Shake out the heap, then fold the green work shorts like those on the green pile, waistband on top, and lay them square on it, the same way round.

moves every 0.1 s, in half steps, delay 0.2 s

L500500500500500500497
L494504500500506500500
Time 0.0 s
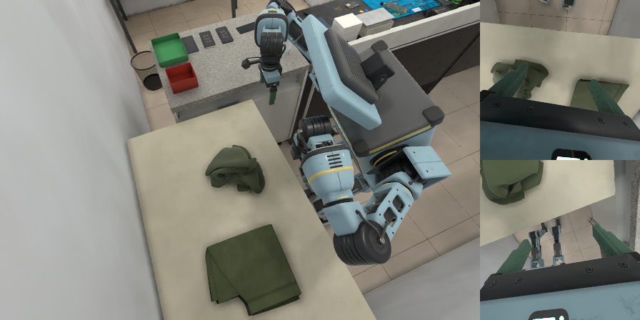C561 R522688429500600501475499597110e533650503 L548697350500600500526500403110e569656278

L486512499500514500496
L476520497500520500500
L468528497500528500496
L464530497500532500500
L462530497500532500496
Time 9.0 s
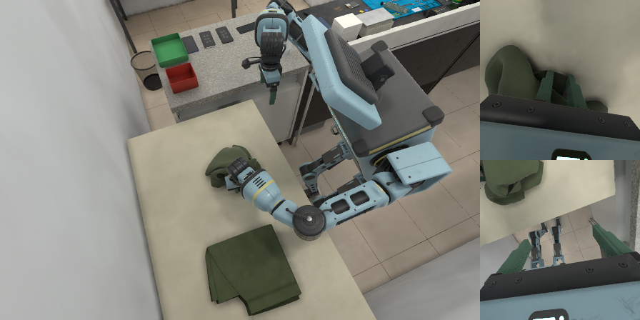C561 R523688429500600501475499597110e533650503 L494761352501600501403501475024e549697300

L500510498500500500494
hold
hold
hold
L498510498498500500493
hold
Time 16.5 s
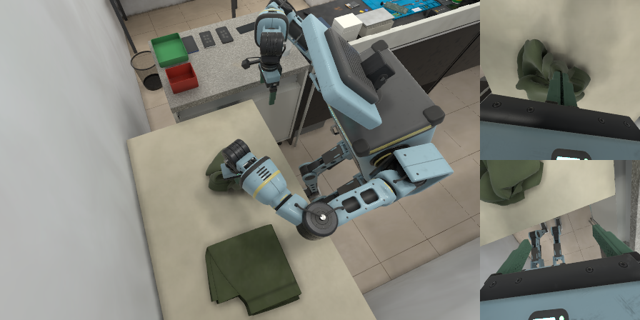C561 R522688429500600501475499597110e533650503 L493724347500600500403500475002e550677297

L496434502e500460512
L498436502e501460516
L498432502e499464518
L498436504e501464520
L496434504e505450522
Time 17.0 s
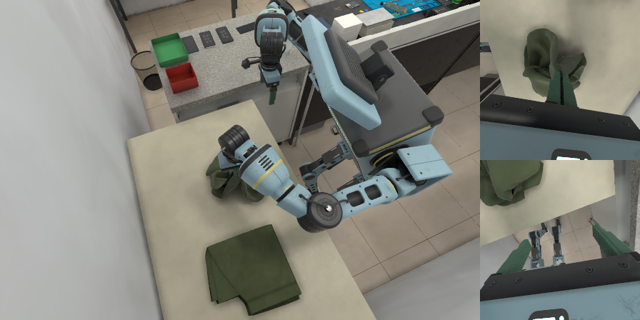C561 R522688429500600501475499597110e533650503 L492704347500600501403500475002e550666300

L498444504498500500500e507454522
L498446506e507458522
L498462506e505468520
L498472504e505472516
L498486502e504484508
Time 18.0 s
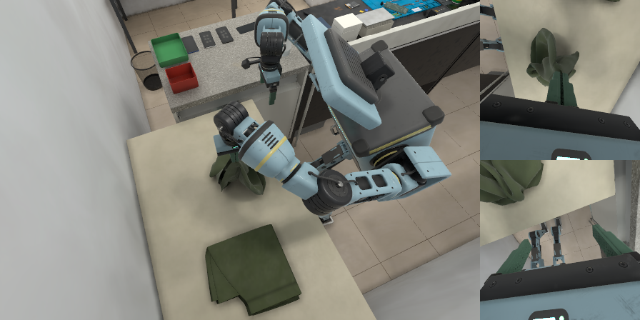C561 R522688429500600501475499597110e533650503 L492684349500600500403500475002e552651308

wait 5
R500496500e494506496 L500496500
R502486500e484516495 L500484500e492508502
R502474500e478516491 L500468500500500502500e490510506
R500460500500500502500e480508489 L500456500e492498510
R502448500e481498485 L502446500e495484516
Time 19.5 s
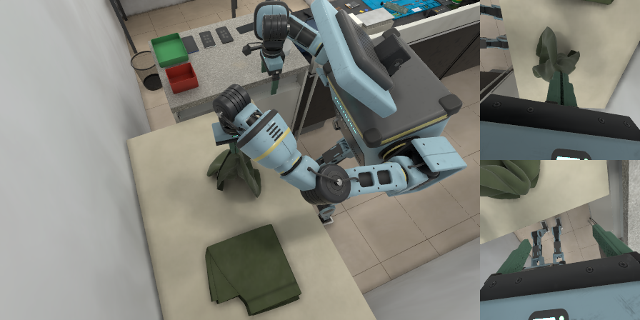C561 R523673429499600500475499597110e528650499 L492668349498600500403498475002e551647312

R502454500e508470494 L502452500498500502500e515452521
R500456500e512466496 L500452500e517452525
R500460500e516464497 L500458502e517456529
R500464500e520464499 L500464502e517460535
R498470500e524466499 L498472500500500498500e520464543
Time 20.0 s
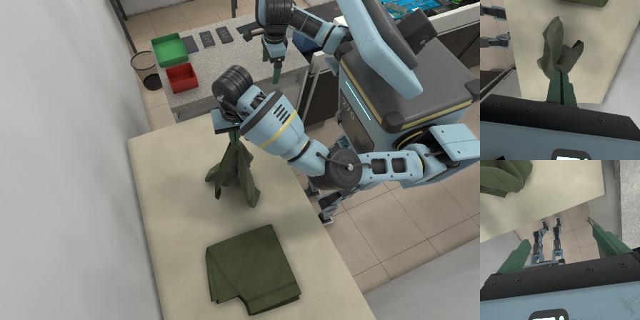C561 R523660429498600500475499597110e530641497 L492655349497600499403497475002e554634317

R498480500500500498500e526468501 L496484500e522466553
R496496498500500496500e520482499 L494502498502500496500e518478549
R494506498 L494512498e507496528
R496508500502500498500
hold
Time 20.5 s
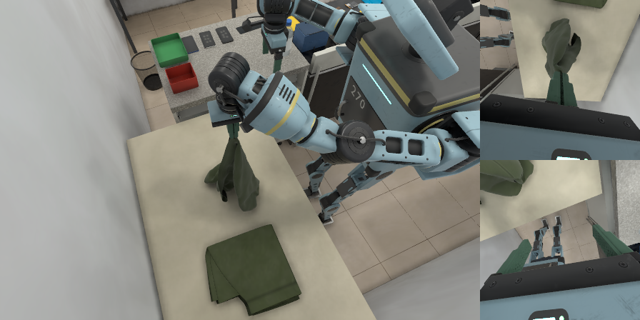C561 R523653429499600500475500597110e536632497 L492648349499600499403498475002e560625330

hold
hold
hold
hold
hold
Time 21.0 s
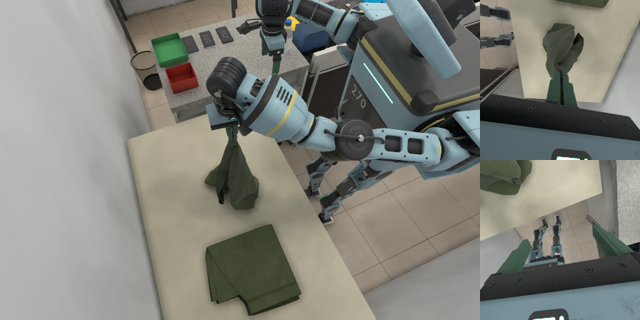C561 R523654429500600501475499597110e535633496 L492650349500600500403500475002e560626331

hold
hold
hold
R500500500
hold
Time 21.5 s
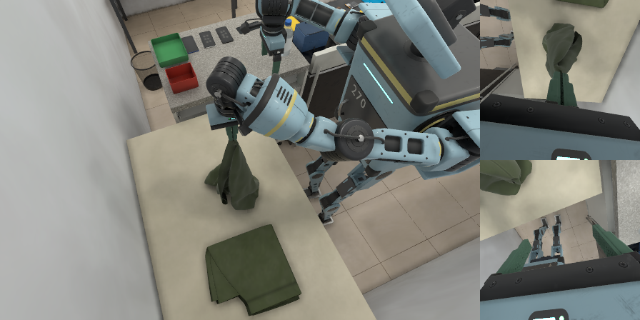C561 R522654429500600501475499597110e535633496 L491650349500600500403500475002e560626331

hold
hold
hold
hold
hold
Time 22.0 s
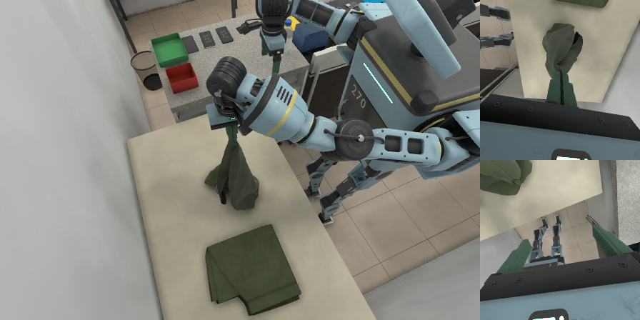C561 R522654429500600501475499597110e535633496 L491650349500600500403500475002e560626331

hold
hold
hold
hold
hold
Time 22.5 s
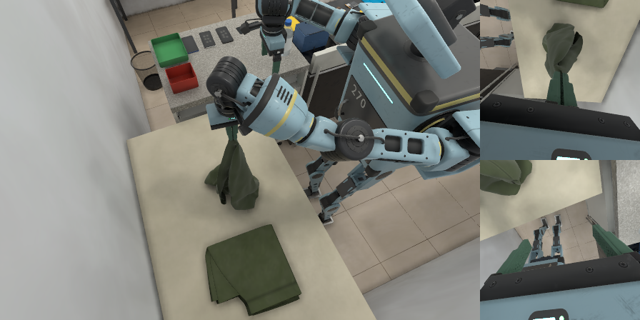C561 R522654429500600501475499597110e535633496 L491650349500600500403500475002e560626331

L500488500498506504500
L498476500496512512500
L496466498495518518500
L496462498493522520500e509482468
L496458498493524520500
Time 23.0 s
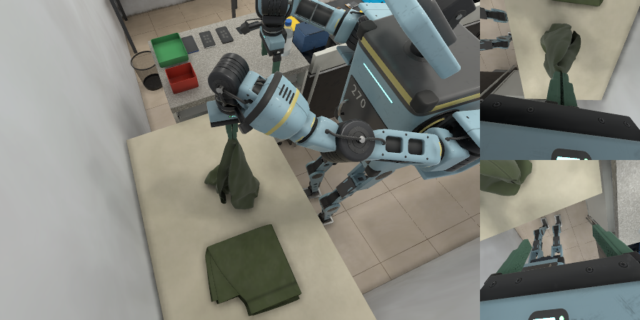C561 R522654429500600501475499597110e535633496 L491648349495600499402495479002e560625329

L496456498493524520500
L494458500493522520500
L492458500493522522500
L492458500493524522500
L494458498493524522500
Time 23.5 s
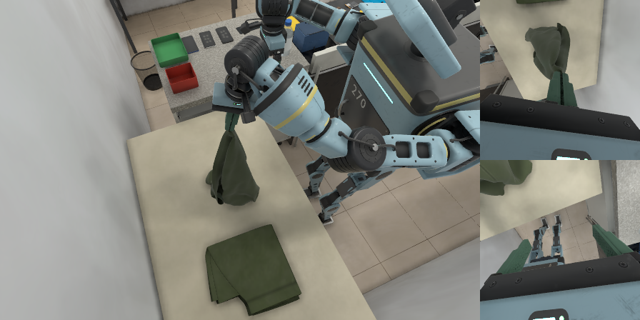C561 R522654429500600501475499597110e535633496 L490637348476597495403476502002e562622321

L496458500493524522500
L494458500493524520500
L494460500489522518500
L496460500483520517500
L496460500481520517500
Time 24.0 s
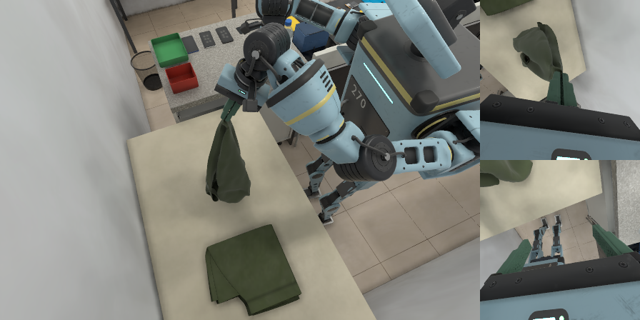C561 R522654429500600501475499597110e535633496 L488626348455589496413458526002e565619315

L494460498481520517500
L494460498479520515500
L494460500479518515500
L494460502479518515500
L494458502479520517500
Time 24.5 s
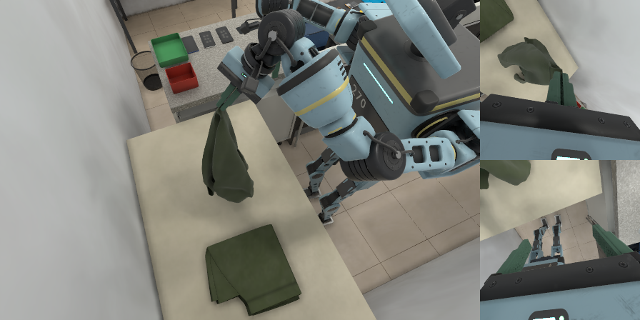C561 R522654429500600501475499597110e535633496 L486616348442581491426452547002e567615313

L496460502479520517500e512480492
L494460502479520515500
L494460504479520515500
L494462504481520515500
L494460504481520517500
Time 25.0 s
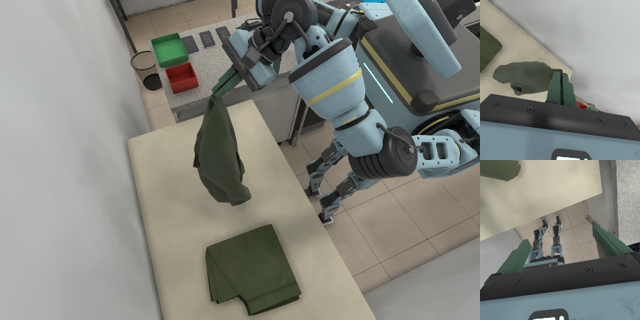C561 R522654429500600501475499597110e535633496 L484604349428569487446456572002e570610312

L492460504479518517500
L492460504479518515500
L494460506479520515500
L494460506479520517500
L492462506481520517500
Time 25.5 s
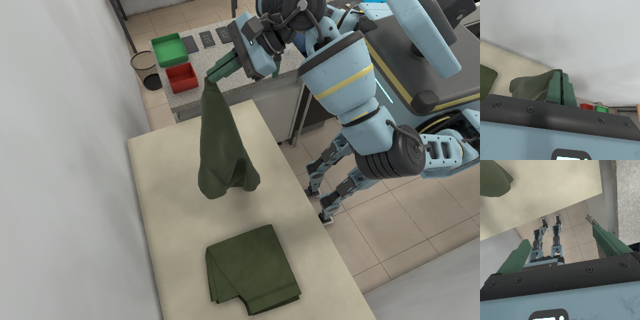C561 R522654429500600501475499597110e535633496 L482595350418557489464465586002e571607311

L492462506481520515500
L494462506479520515500
L494466506481518515500
L494470506484516513500
L496476506488512510500
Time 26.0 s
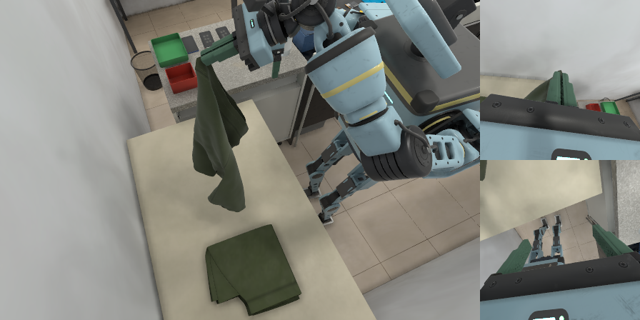C561 R522654429500600501475499597110e535633496 L480583352409542496487482598002e573606309

L498482504490508508500
hold
L500496502
hold
hold
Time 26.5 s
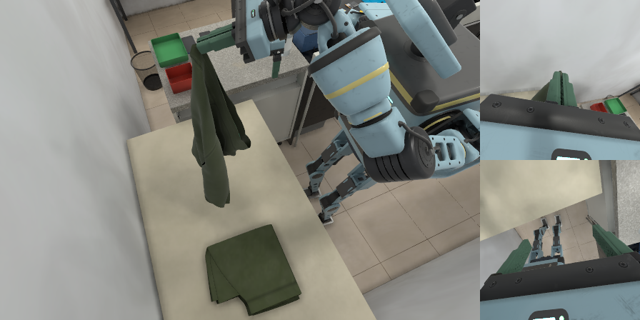C561 R522654429500600501475499597110e535633496 L479578353406534501498492600002e574605309

hold
hold
hold
hold
hold
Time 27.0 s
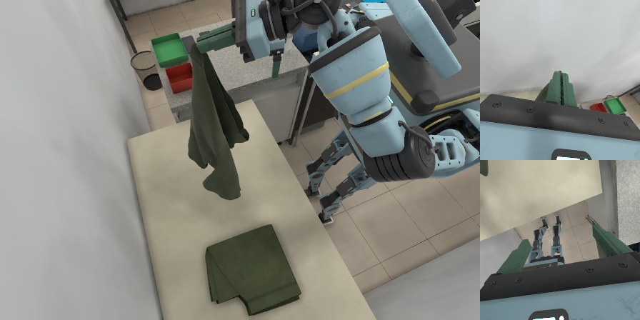C561 R522654429500600501475499597110e535633496 L479578353406534501498492600002e574605309

hold
hold
hold
hold
hold
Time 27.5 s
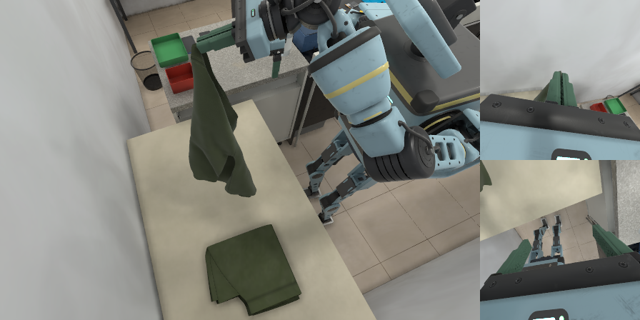C561 R522654429500600501475499597110e535633496 L479578353406534501498492600002e574605309

hold
hold
hold
hold
hold
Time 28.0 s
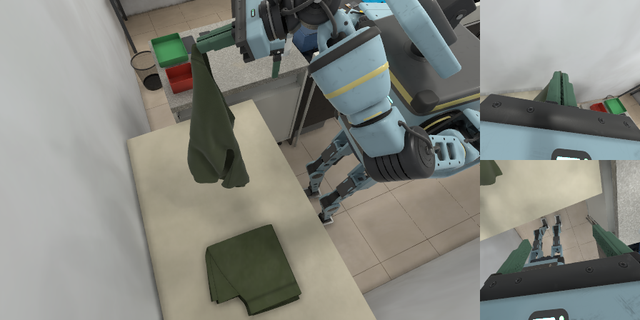C561 R522654429500600501475499597110e535633496 L479578353406534501498492600002e574605309

hold
hold
hold
hold
hold
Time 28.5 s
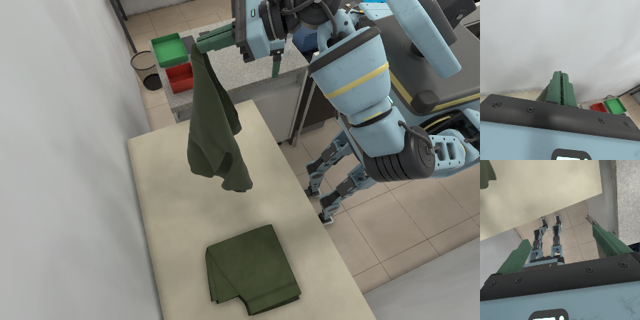C561 R522654429500600501475499597110e535633496 L479578353406534501498492600002e574605309

hold
hold
hold
hold
hold
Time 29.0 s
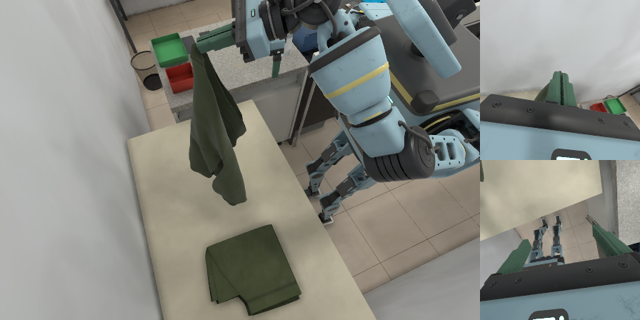C561 R522654429500600501475499597110e535633496 L479578353406534501498492600002e574605309

hold
hold
hold
hold
hold
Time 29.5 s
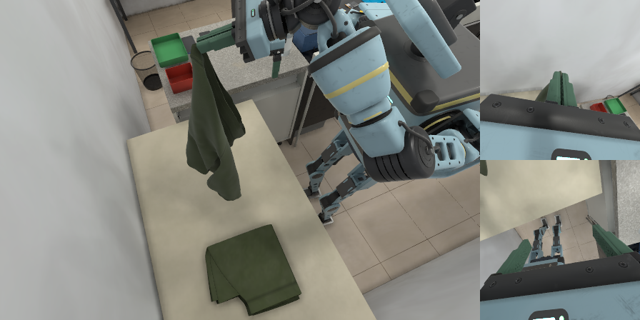C561 R522654429500600501475499597110e535633496 L479578353406534501498492600002e574605309

hold
hold
hold
hold
hold
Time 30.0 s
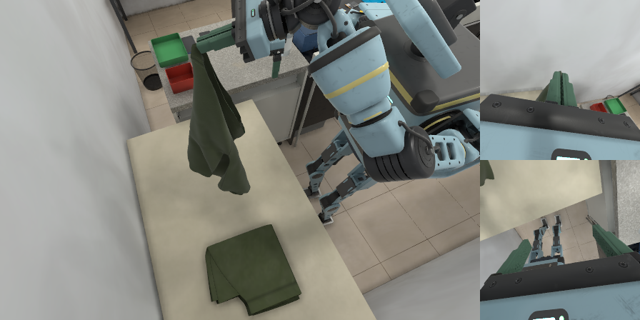C561 R522654429500600501475499597110e535633496 L479578353406534501498492600002e574605309

hold
hold
hold
hold
hold
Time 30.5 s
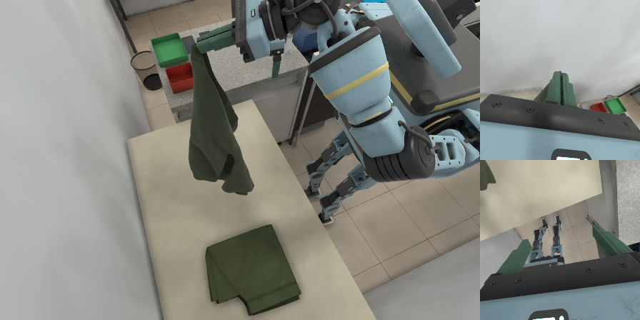C561 R522654429500600501475499597110e535633496 L479578353406534501498492600002e574605309

hold
hold
hold
hold
hold
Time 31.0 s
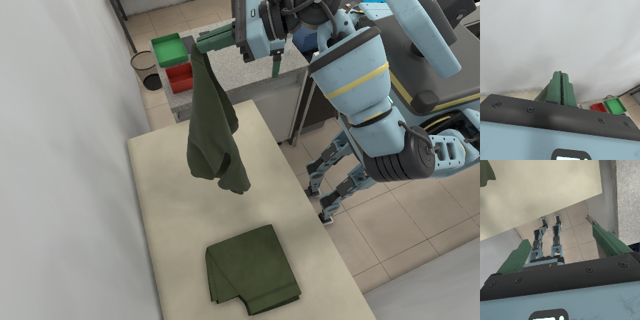C561 R522654429500600501475499597110e535633496 L479578353406534501498492600002e574605309

hold
hold
hold
hold
hold
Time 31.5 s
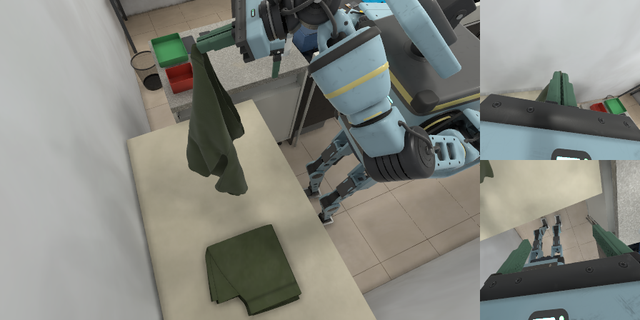C561 R522654429500600501475499597110e535633496 L479578353406534501498492600002e574605309

hold
hold
hold
hold
hold
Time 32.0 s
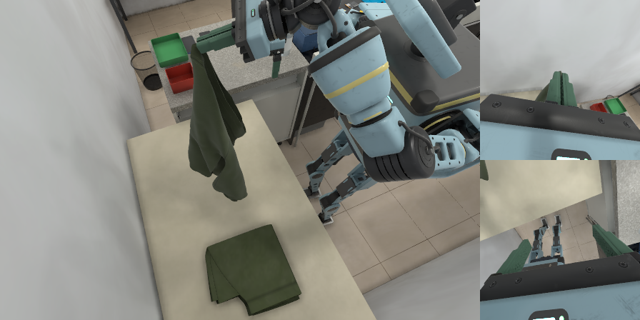C561 R522654429500600501475499597110e535633496 L479578353406534501498492600002e574605309

hold
hold
hold
hold
hold
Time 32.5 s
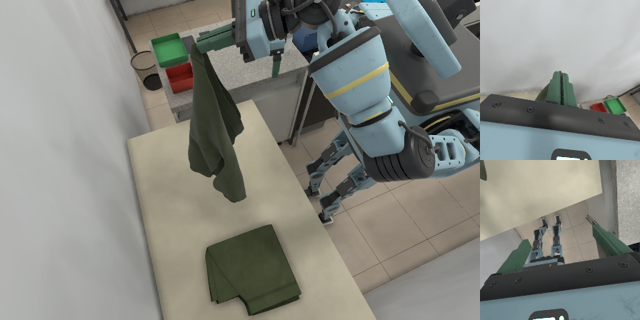C561 R522654429500600501475499597110e535633496 L479578353406534501498492600002e574605309

hold
hold
hold
hold
hold
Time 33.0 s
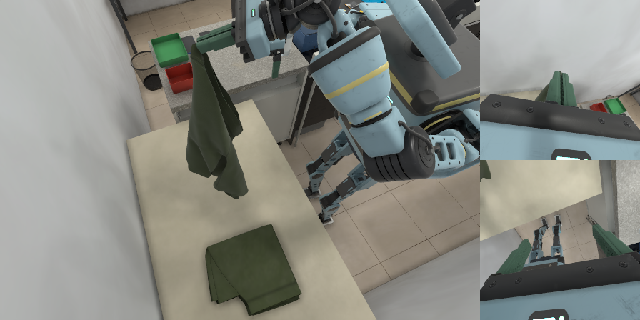C561 R522654429500600501475499597110e535633496 L479578353406534501498492600002e574605309

hold
hold
hold
hold
hold
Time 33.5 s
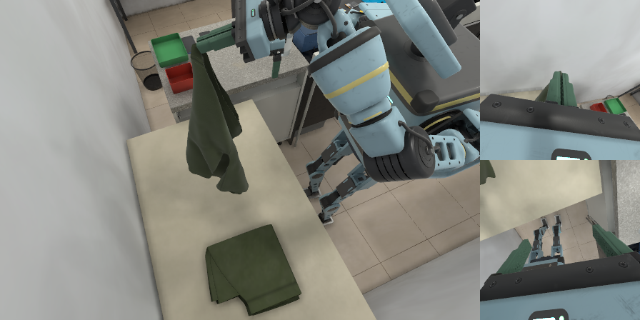C561 R522654429500600501475499597110e535633496 L479578353406534501498492600002e574605309

hold
hold
hold
hold
hold
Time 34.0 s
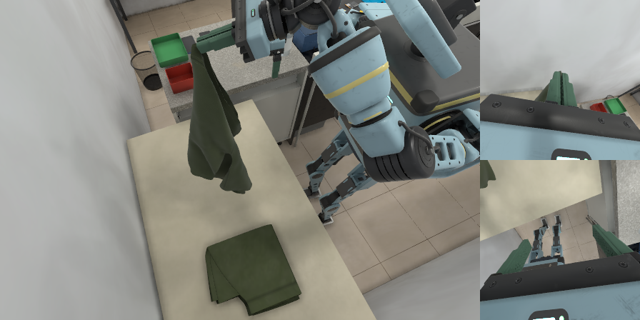C561 R522654429500600501475499597110e535633496 L479578353406534501498492600002e574605309

hold
hold
hold
hold
hold
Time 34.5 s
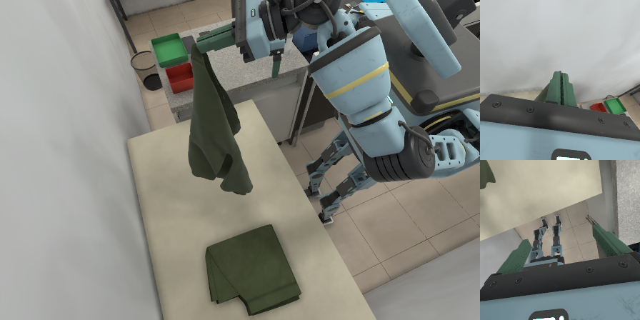C561 R522654429500600501475499597110e535633496 L479578353406534501498492600002e574605309

hold
hold
hold
hold
hold
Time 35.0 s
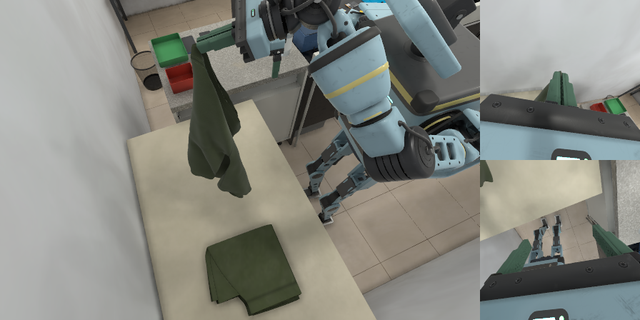C561 R522654429500600501475499597110e535633496 L479578353406534501498492600002e574605309

hold
hold
hold
hold
hold
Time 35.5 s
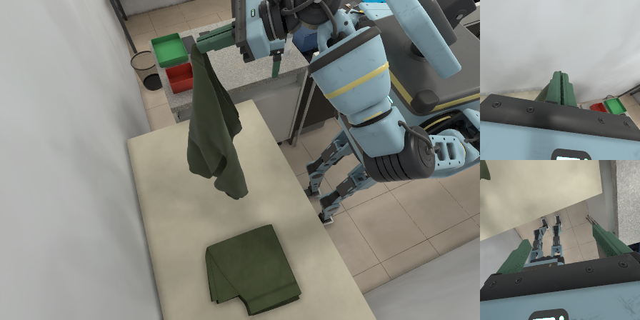C561 R522654429500600501475499597110e535633496 L479578353406534501498492600002e574605309

hold
hold
hold
hold
hold
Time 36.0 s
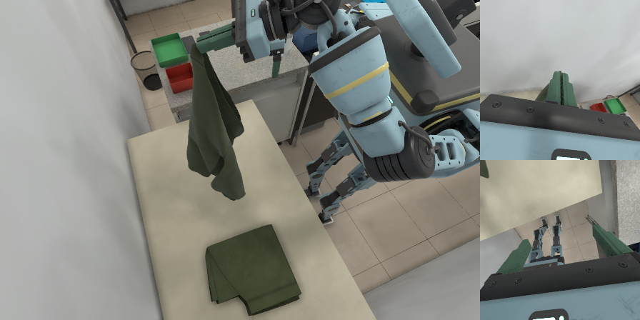C561 R522654429500600501475499597110e535633496 L479578353406534501498492600002e574605309

hold
hold
hold
hold
hold
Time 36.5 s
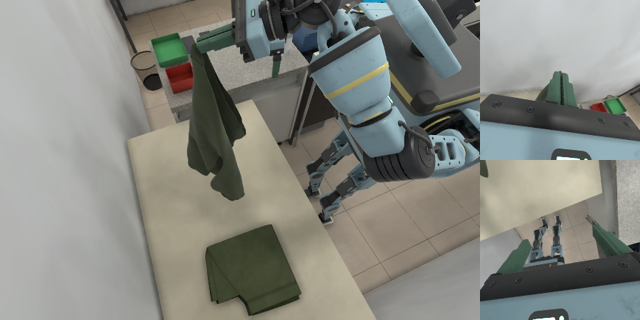C561 R522654429500600501475499597110e535633496 L479578353406534501498492600002e574605309

hold
hold
hold
hold
hold
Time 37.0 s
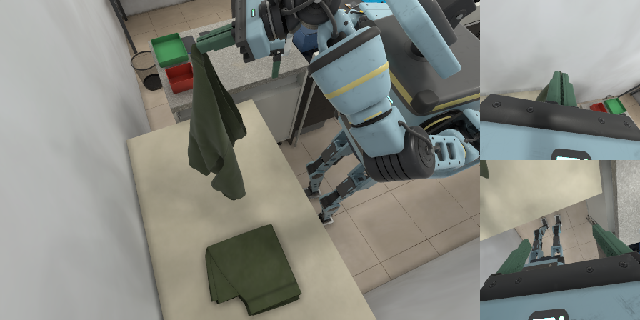C561 R522654429500600501475499597110e535633496 L479578353406534501498492600002e574605309

hold
hold
hold
hold
hold
